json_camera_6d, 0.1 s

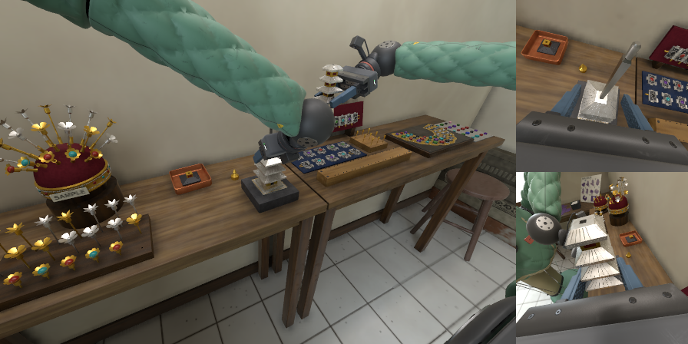R 184 -195 601, -82 57 -9, -43 -50 75, 53. L 34 -46 613, -31 22 93, 90 -24 36, 73. Camera 1238, 0 -83 -55
{"right": {"position": [0.184, -0.195, 0.601], "rotation": [-0.380, -0.653, -0.655, -0.430, -0.502, 0.750], "gripper": 0.053}, "left": {"position": [0.034, -0.046, 0.613], "rotation": [-0.306, -0.944, 0.125, 0.901, -0.245, 0.357], "gripper": 0.073}}

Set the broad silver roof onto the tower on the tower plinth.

{"right": {"position": [0.184, -0.195, 0.602], "rotation": [-0.380, -0.653, -0.655, -0.430, -0.503, 0.750], "gripper": 0.043}, "left": {"position": [0.041, -0.044, 0.592], "rotation": [-0.306, -0.944, 0.124, 0.901, -0.245, 0.358], "gripper": 0.073}}
